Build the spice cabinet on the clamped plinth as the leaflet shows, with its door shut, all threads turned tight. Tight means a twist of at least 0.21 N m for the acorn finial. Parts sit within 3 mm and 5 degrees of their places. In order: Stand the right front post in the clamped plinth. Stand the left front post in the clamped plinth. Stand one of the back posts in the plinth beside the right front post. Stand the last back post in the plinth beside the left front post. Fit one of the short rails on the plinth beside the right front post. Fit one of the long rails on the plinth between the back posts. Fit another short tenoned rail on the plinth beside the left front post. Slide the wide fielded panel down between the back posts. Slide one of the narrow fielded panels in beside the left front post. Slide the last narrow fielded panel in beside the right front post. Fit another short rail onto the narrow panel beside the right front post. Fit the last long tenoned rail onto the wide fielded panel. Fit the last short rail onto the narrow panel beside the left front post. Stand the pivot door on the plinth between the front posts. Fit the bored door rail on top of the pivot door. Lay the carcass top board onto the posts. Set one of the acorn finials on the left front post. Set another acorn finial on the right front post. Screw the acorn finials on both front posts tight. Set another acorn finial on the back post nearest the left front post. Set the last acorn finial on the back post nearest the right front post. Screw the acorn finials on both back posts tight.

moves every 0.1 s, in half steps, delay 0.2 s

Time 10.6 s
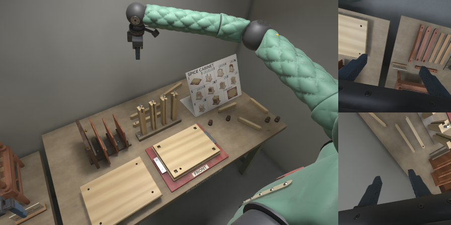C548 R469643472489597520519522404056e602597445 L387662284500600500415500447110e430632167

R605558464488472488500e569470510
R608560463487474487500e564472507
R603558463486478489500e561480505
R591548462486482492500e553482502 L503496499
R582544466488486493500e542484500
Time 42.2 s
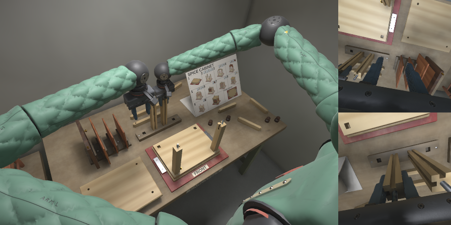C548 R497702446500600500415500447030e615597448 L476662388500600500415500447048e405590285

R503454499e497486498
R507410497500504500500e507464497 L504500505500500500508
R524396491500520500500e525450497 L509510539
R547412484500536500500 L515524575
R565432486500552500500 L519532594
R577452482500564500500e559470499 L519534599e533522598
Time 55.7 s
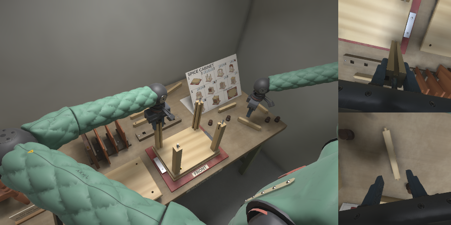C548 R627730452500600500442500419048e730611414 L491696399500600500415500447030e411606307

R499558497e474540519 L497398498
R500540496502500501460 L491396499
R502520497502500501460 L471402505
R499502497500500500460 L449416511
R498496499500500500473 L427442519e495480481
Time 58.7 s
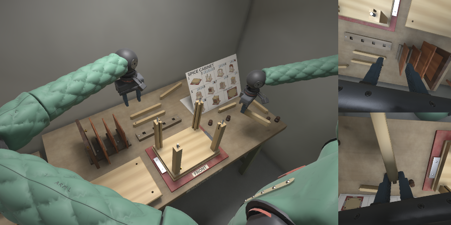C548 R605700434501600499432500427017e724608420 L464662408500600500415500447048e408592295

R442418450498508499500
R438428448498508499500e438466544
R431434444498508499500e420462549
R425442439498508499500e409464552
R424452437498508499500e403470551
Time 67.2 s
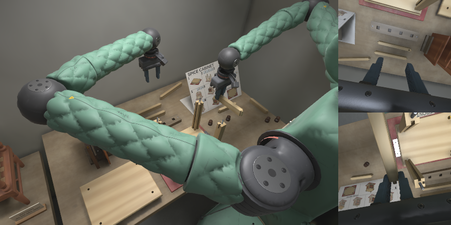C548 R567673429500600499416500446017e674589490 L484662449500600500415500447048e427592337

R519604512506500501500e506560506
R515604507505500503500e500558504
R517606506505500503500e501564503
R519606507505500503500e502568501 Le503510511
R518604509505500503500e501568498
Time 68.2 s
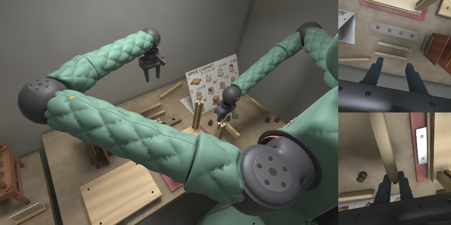C548 R580729437495600508415500447017e682622490 L484662449500600500415500447048e427592337

R503554499e485532498
R501528498
hold
R499496497
hold
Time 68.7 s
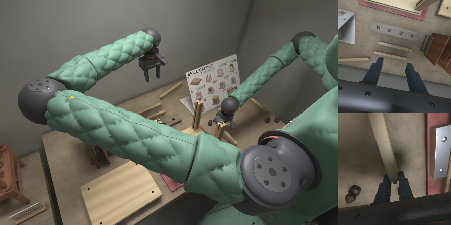C548 R581746438494599509415500447017e681632489 L484662449500600500415500447048e427592337

hold
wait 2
R501500498
R501504498
R501508498
R501510498
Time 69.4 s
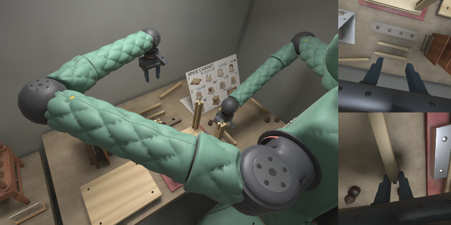C548 R581747438494599509415500447017e680633489 L484662449500600500415500447048e427592337

R501510498
R501508498
R501508498
R501510498500502500500
R501508498
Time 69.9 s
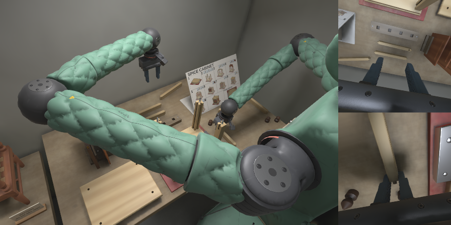C548 R581749438494599509415500447017e680634488 L484662449500600500415500447048e427592337

R501498498500500500500
hold
hold
hold
hold
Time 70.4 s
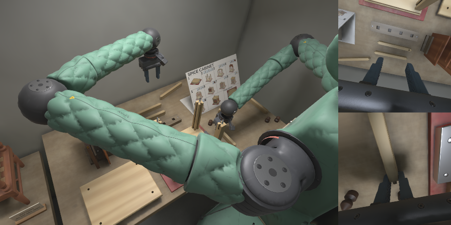C548 R581750438494599509415500447017e680635488 L484662449500600500415500447048e427592337

hold
R503498499500500500512
hold
hold
hold
hold
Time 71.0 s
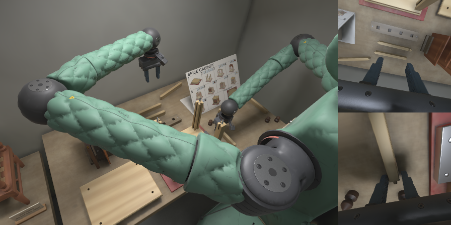C548 R581750438494599509415500447029e680635488 L484662449500600500415500447048e427592337

hold
R503496492
R513498480497500498500
R520498468493500496500
R521498466492500495500
R521498466492500495500e494500501
R522498464492500495500
R517498468493500496500
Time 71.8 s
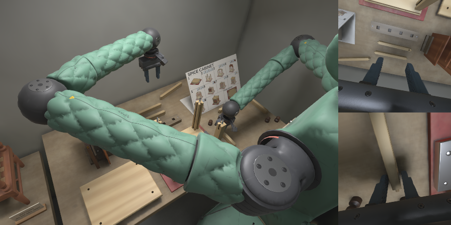C548 R585750432497600504415500447029e681636488 L484662449500600500415500447048e427592337

R511498483
R504498493498500499500
hold
R500498500500500500471
hold
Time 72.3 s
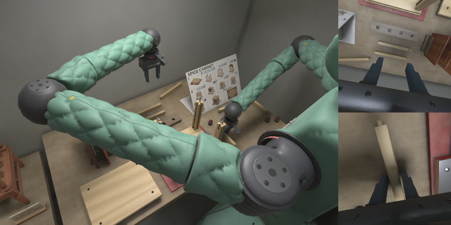C548 R588750427500600500415500447029e682637488 L484662449500600500415500447048e427592337

hold
hold
hold
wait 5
R498454496 L513524532500516500500
R495410497e505448508 L525552565500534500500
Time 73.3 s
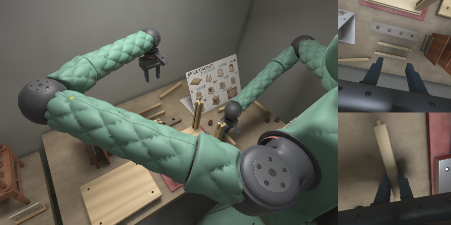C548 R588750427500600500415500447017e682637488 L484662449500600500415500447048e427592337

R489392498498500499500e499436509 L534566582500542500500
R484396495e489436510 L531564583502542501500
R481396493498500496500 L529564582502542501500
R479392492 L530564580502542501500
R479392492498500499500 L530564580502542501500e552546591
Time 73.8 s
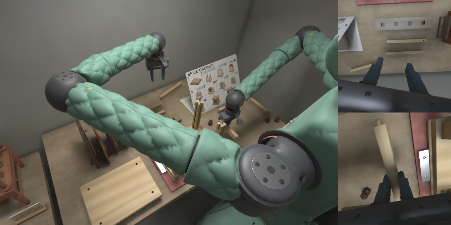C548 R585727427500600499415500447017e682625489 L490676467500600500403500476048e433598353

R479396492498500499500 L529564579502542501500
R478396494498500499500e486440503 L529564579501542498500e537534554
R479400492497498498500e487442502 L527564578500540500500e563552581
R477394491e488440500 L527564582501542503500e571558586
R476394492498500499500e485442498 L529564582502542501500e575560584
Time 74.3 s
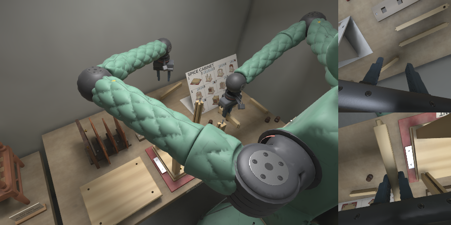C548 R579697425502600497415500447017e680605491 L498696491501600500402501518048e449611378

R469404490e471450498 L525562577503540499500e576558578
R452410487497500498500e455452500 L527562578503542499500
R432436481 L526562580502540501500
R413460477 L525564577502540501500
R410480477498500499500 L523568566502536501500
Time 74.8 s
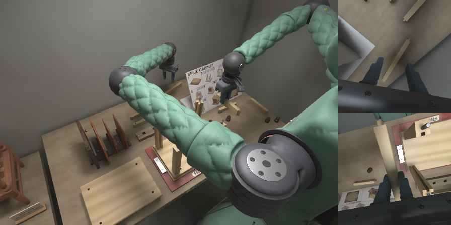C548 R570674424503600495415500447017e674592490 L505712511501600499414501550048e463621393

R420498481e415502501 L518568551502528501500
R454532488 L511542528502516501500
R486556492
R501546494500500500500
hold
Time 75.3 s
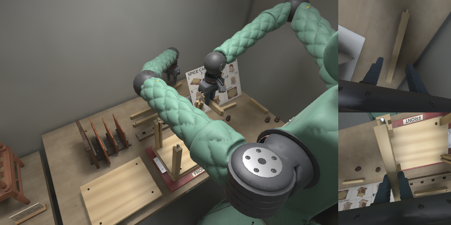C548 R552677420504600494415500447017e651592491 L509728526500600499428501570048e483634406

R499500497
hold
hold
hold
hold
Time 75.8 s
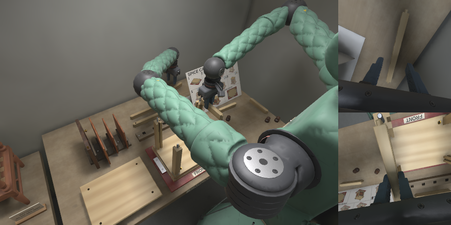C548 R553680420504600494416500447017e650594491 L509727525500600500428500570048e483634406

hold
hold
hold
R496496495 L496496495
hold
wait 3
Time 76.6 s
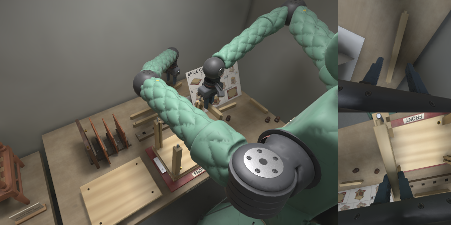C548 R552680419504600494416500446017e650594491 L509727525500600500428500570048e483634406

R500500496
R500502493
R499506494502500501500
R499506497
R498506499
R497502501
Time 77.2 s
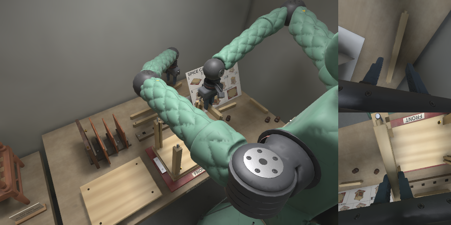C548 R552681419503600495416500446017e649595491 L509727525500600500428500570048e483634406

R497502501
R498502499502500501500
R499504497505500503500
R499504494507500504500
R500504493507500504500
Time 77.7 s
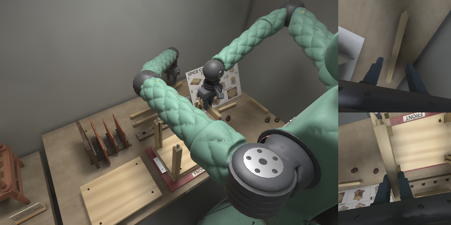C548 R552683420503600496416500447017e649596491 L509727525500600500428500570048e483634406

R501506494507500504500
hold
hold
hold
hold
